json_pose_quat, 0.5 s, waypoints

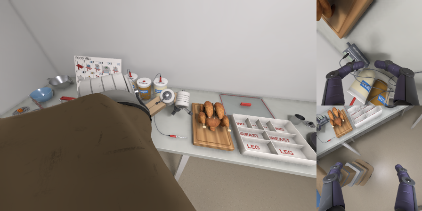R 285 -293 412, 36 39 -85, 48 -86 -18, 126, tips 0 -74 146, 0 74 147. L 378 516 92, 31 48 -82, -83 -28 -48, 21, tips 0 19 130, 0 -19 131. Base. Head 67 45. Camera 45 75 645, 28 66 -70, 92 -39 0
{"right": {"position": [0.285, -0.293, 0.412], "rotation": [0.152, -0.936, -0.220, -0.229], "gripper": 0.126, "thumb": [0.000, -0.074, 0.146], "index": [0.000, 0.074, 0.147]}, "left": {"position": [0.378, 0.516, 0.092], "rotation": [0.301, -0.799, 0.521, 0.004], "gripper": 0.021, "thumb": [0.000, 0.019, 0.130], "index": [0.000, -0.019, 0.131]}, "base": [0.000, 0.000, 0.000], "head": [1.172, 0.780]}

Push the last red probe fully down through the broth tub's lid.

{"right": {"position": [0.284, -0.294, 0.412]}, "left": {"position": [0.320, 0.467, 0.080], "rotation": [0.218, -0.884, 0.342, -0.232], "index": [0.000, -0.018, 0.131]}, "base": [0.000, 0.000, -0.001], "head": [1.170, 0.779]}
